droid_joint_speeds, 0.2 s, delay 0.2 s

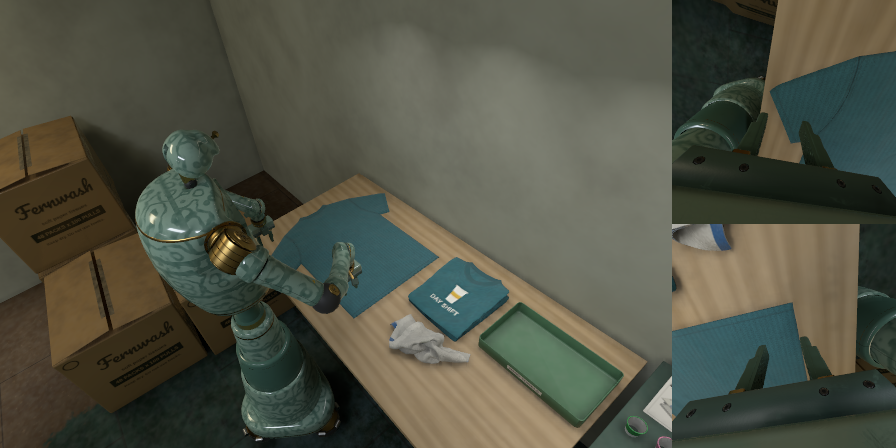R joints 37 29 -72 83 72 -89 -15, 383 -161 142, -1 1 -100, -100 -7 1, 45. L joints -1 56 -46 112 60 -82 -16, 225 313 142, -1 1 -100, 100 7 -1, 45. Torso joints 587. Base. Camera -46 -1101 1428, 31 68 -67, 84 -52 -14

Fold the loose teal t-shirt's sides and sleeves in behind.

[0.00, 0.01, 0.00, 0.01, -0.01, 0.00, 0.01, 0.59, 0.04, 0.02, -0.06, 0.00, -0.02, 0.04, 0.02, 0.59, -0.088, 0.000, 0.000, 0.00]
